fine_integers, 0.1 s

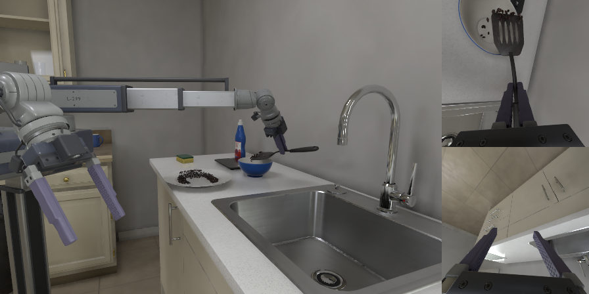R 606 -171 130, 57 0 -82, 0 100 0, 80. L 741 611 134, 19 57 -80, 31 74 60, 9. Camera 938 -457 308, -39 91 -15, 92 40 0
60616,-17087,13033,21,25304,17,8000,74127,61075,13390,5522,28545,9552,858

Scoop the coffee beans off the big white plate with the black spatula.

60615,-17088,13036,19,25305,15,8000,73807,61845,15072,4003,26980,10258,0
